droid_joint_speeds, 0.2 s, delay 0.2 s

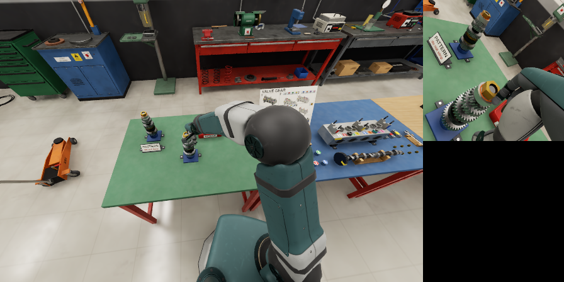R joints -48 28 106 9 0, 448 445 237, 0 1 -100, 68 74 1, 34, tips 15 13 124, 13 80 125, 6 44 74. Torso joints 696. Base. Camera 12 195 842, 59 19 -79, 30 -95 0

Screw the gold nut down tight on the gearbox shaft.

[-0.03, 0.16, -0.29, 0.12, 0.00, 0.66, 0.000, 0.000, 0.000, 0.002, 0.007, 0.002, 0.000, 0.000, 0.000, 0.000, -0.001, 0.000, 0.01]
